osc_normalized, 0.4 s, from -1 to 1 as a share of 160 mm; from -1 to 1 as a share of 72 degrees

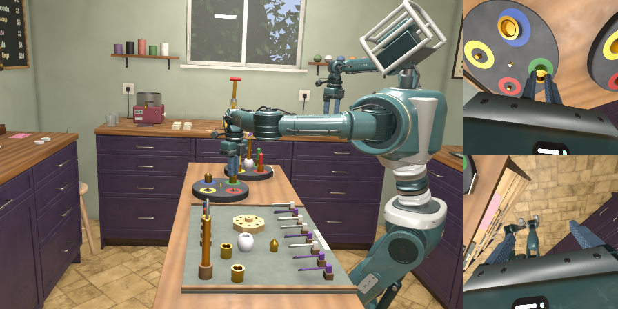R 382 -291 1139, 0 0 -100, 0 -100 0, 110. L 545 226 950, -1 0 -100, -9 -100 0, 17. Base. Camera -250 1377 1368, 56 -80 -24, -81 -58 4

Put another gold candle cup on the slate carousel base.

[0.000, 0.000, 0.000, 0.000, 0.000, 0.000, -1.00, -0.204, 0.315, 0.178, 0.003, -0.002, 0.072, 0.12, 0.000, 0.000, 0.000]
